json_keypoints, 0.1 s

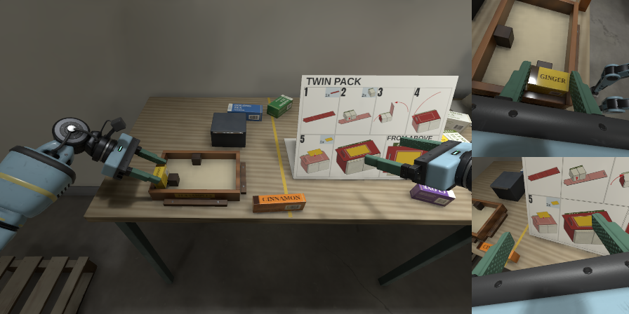R 503 -335 200, 79 43 -44, 48 -88 0, 110. L 550 213 79, 0 -81 -58, -100 0 0, 54. Base. Head 0 46. Camera 167 0 528, 70 0 -72, 0 -100 0
{"right": {"points": [407.8, -386.9, 252.7, 471.6, -278.2, 200.3, 533.7, -392.4, 200.2]}, "left": {"points": [550.0, 310.5, 149.2, 512.8, 213.0, 79.4, 586.6, 212.8, 79.4]}, "base": [0.0, 0.0, 0.000], "head": [0.001, 0.802]}

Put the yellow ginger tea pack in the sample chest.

{"right": {"points": [407.8, -387.1, 252.7, 471.6, -278.3, 200.4, 533.7, -392.5, 200.3]}, "left": {"points": [548.0, 309.7, 143.0, 511.7, 212.0, 73.4, 583.7, 211.8, 73.4]}, "base": [-0.1, -0.1, 0.000], "head": [-0.002, 0.802]}
